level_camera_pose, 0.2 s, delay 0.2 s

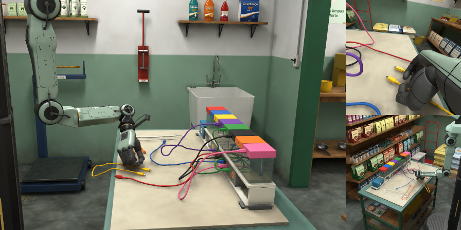R -129 565 1367, 43 89 -18, -29 -5 -96, 4, tips 22 39 128, 24 73 130, 8 52 89, -14 48 80. Base. Camera 595, 0 24 97, 100 -2 0
R468641592543589482471495404004t500500500i500500500m500500500r500500500 B500500500

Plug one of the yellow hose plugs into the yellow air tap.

R471647589543588482471495404004t500499500
